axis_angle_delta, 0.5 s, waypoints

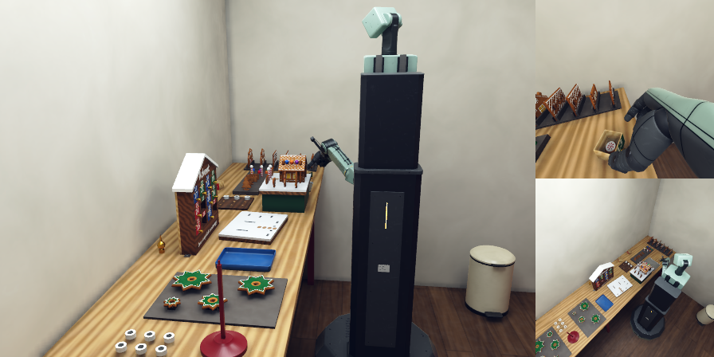R 641 344 940, 33 61 -72, 88 -47 0, 46, tips 19 12 149, 20 101 150, 8 53 90, -13 48 80. Base. Camera -1964 172 1611, 95 16 -28, 16 -99 -2

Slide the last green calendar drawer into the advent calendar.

position: -0.1 0.0 -1.2; rotation: 0.69 -0.44 -0.57 1.5; gripper: 4.7; thumb: 0.0 0.0 0.0; index: 0.0 0.0 0.0; middle: 0.0 0.0 0.0; ring: 0.0 0.0 0.0
base: 0.0 0.0 0.0
